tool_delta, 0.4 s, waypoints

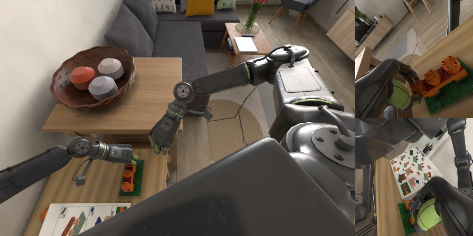R -46 497 166, -14 94 -30, -52 -33 -79, 0, tips 21 44 80, 17 48 125, 6 43 74, -10 40 67, -22 39 60. L -213 635 165, 3 100 7, -100 3 -1, 26, tips 15 -25 124, 24 -66 125, 6 -66 126, -10 -43 56, -22 -41 51. Base. Head -26 58. Camera 1424, 0 85 53, 100 0 0

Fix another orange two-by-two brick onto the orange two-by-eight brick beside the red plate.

R500500500500500500500t500500500i500499500m500500500r500500500l500500500 L501500503500500500485t502475492i499511497m500513495r500500500l500500500 B500500500
